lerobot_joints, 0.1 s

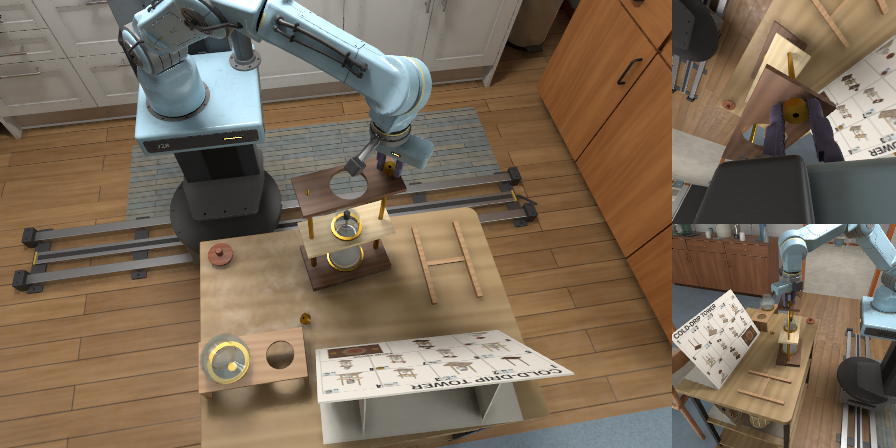R joints -34 45 24 61 -44 92 -115, 505 446 1068, -1 0 -100, 61 79 -1, 23. Torso joints 530. Base. Camera 1002 275 1742, -49 8 -87, 15 99 0
{"j1.pos": -33.9, "j2.pos": 45.5, "j3.pos": 23.7, "j4.pos": 61.3, "j5.pos": -44.1, "j6.pos": 91.5, "j7.pos": -114.8, "grip.pos": 32, "t1.pos": 529.7, "forward.pos": 0.0, "left.pos": 0.0, "turn_left.pos": 0.0}

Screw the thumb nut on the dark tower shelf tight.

{"j1.pos": -36.7, "j2.pos": 44.9, "j3.pos": 18.8, "j4.pos": 61.1, "j5.pos": -40.4, "j6.pos": 91.0, "j7.pos": -90.8, "grip.pos": 21, "t1.pos": 529.7, "forward.pos": 0.0, "left.pos": 0.2, "turn_left.pos": 0.0}
